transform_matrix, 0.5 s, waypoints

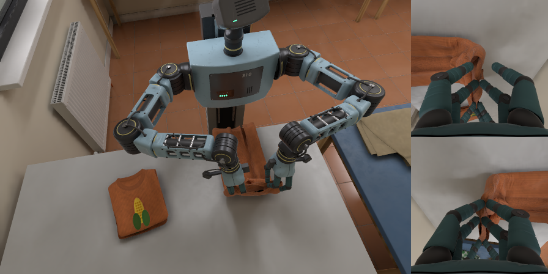R 476 -66 953, 18 16 -97, -98 6 -17, 0, tips 19 2 130, 19 17 130, -19 10 132, -19 -6 132. L 475 61 953, 18 -16 -97, 98 5 17, 30, tips 18 28 131, 19 -18 131, -19 -8 131, -19 8 131. Base. Camera 760 -166 1753, -53 2 -84, 14 99 -6
right matrix: -0.026 -0.984 0.179 0.476 -0.985 0.056 0.165 -0.066 -0.172 -0.172 -0.970 0.953; gripper: 0.000; thumb: 0.019 0.002 0.130; index: 0.019 0.017 0.130; middle: -0.019 0.010 0.132; ring: -0.019 -0.006 0.132
left matrix: -0.024 0.983 0.181 0.475 0.985 0.054 -0.161 0.061 -0.168 0.175 -0.970 0.953; gripper: 0.030; thumb: 0.018 0.028 0.131; index: 0.019 -0.018 0.131; middle: -0.019 -0.008 0.131; ring: -0.019 0.008 0.131
base: 0.000 0.000 0.000

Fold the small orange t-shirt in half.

right matrix: -0.009 -0.978 0.207 0.457 -0.985 0.045 0.167 -0.066 -0.173 -0.202 -0.964 0.971; thumb: 0.019 0.025 0.113; index: 0.019 -0.020 0.107; middle: -0.019 -0.033 0.099; ring: -0.019 0.034 0.099
left matrix: -0.007 0.978 0.208 0.456 0.985 0.042 -0.165 0.061 -0.170 0.204 -0.964 0.971; middle: -0.019 0.031 0.101; ring: -0.019 -0.031 0.100
